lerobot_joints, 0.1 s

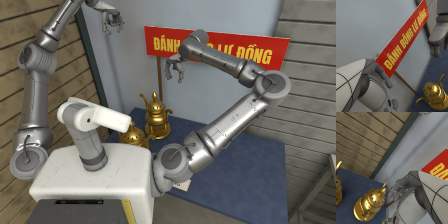R joints 111 85 -79 115 117 -62 7, 576 -230 454, 1 1 -100, 65 76 1, 46, tips 13 19 134, 26 82 136, 7 82 136, -11 43 71. L joints 118 40 -53 55 103 -93 1, 688 57 646, 0 0 -100, -62 79 0, 15, tips 16 -28 122, 18 -73 123, 7 -47 80, -11 -43 71. Torso joints 701. Base. Camera -305 -232 944, 78 4 -62, 2 -100 -3
{"right_j1.pos": 110.6, "right_j2.pos": 84.5, "right_j3.pos": -78.7, "right_j4.pos": 114.9, "right_j5.pos": 116.8, "right_j6.pos": -61.9, "right_j7.pos": 7.4, "right_grip.pos": 45, "right_thumb_x.pos": 13.5, "right_thumb_y.pos": 19.5, "right_thumb_z.pos": 134.1, "right_index_x.pos": 25.6, "right_index_y.pos": 81.8, "right_index_z.pos": 135.8, "right_middle_x.pos": 7.0, "right_middle_y.pos": 81.8, "right_middle_z.pos": 135.6, "right_ring_x.pos": -10.6, "right_ring_y.pos": 43.4, "right_ring_z.pos": 71.3, "left_j1.pos": 117.7, "left_j2.pos": 39.6, "left_j3.pos": -53.2, "left_j4.pos": 55.0, "left_j5.pos": 103.5, "left_j6.pos": -93.4, "left_j7.pos": 0.6, "left_grip.pos": 15, "left_thumb_x.pos": 16.0, "left_thumb_y.pos": -28.5, "left_thumb_z.pos": 122.3, "left_index_x.pos": 17.6, "left_index_y.pos": -72.6, "left_index_z.pos": 123.3, "left_middle_x.pos": 6.9, "left_middle_y.pos": -47.2, "left_middle_z.pos": 80.0, "left_ring_x.pos": -10.6, "left_ring_y.pos": -43.3, "left_ring_z.pos": 71.4, "t1.pos": 700.6, "forward.pos": 0.0, "left.pos": 0.0, "turn_left.pos": 0.0}

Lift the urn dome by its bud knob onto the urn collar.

{"right_j1.pos": 110.9, "right_j2.pos": 85.4, "right_j3.pos": -77.6, "right_j4.pos": 113.9, "right_j5.pos": 119.4, "right_j6.pos": -64.3, "right_j7.pos": 5.1, "right_grip.pos": 44, "right_thumb_x.pos": 13.6, "right_thumb_y.pos": 20.1, "right_thumb_z.pos": 134.1, "right_index_x.pos": 26.1, "right_index_y.pos": 81.1, "right_index_z.pos": 135.8, "right_middle_x.pos": 7.0, "right_middle_y.pos": 81.1, "right_middle_z.pos": 135.2, "right_ring_x.pos": -10.6, "right_ring_y.pos": 43.4, "right_ring_z.pos": 71.4, "left_j1.pos": 117.7, "left_j2.pos": 39.5, "left_j3.pos": -53.2, "left_j4.pos": 54.8, "left_j5.pos": 103.5, "left_j6.pos": -93.4, "left_j7.pos": 0.4, "left_grip.pos": 14, "left_thumb_x.pos": 16.3, "left_thumb_y.pos": -28.7, "left_thumb_z.pos": 122.1, "left_index_x.pos": 17.4, "left_index_y.pos": -72.4, "left_index_z.pos": 123.3, "left_middle_x.pos": 6.9, "left_middle_y.pos": -47.3, "left_middle_z.pos": 80.2, "left_ring_x.pos": -10.7, "left_ring_y.pos": -43.3, "left_ring_z.pos": 71.5, "t1.pos": 700.6, "forward.pos": -0.1, "left.pos": -0.1, "turn_left.pos": 0.0}
